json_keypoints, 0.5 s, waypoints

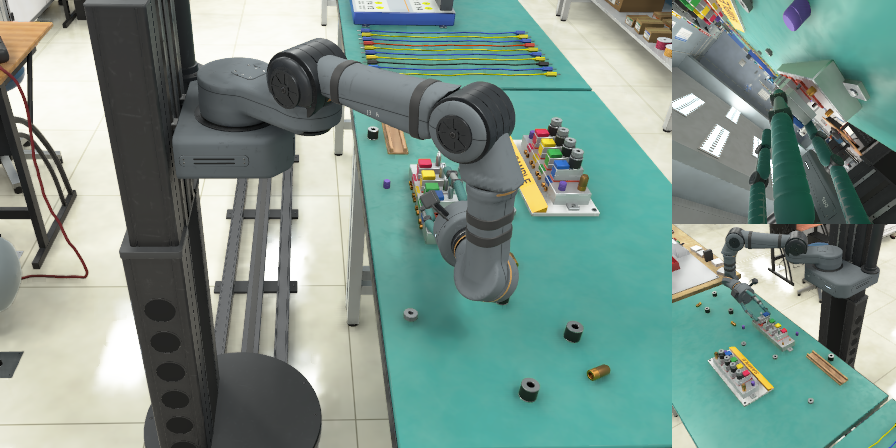R 439 -44 86, 0 99 -16, -1 -16 -99, 67. Base. Camera 165 -1079 759, 5 81 -58, 100 -5 3
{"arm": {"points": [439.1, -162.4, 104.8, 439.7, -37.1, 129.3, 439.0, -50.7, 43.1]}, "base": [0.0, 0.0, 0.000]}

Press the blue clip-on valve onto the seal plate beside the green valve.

{"arm": {"points": [439.5, -161.8, 100.8, 440.1, -37.1, 119.3, 439.2, -49.7, 43.1]}, "base": [0.0, 0.1, 0.000]}
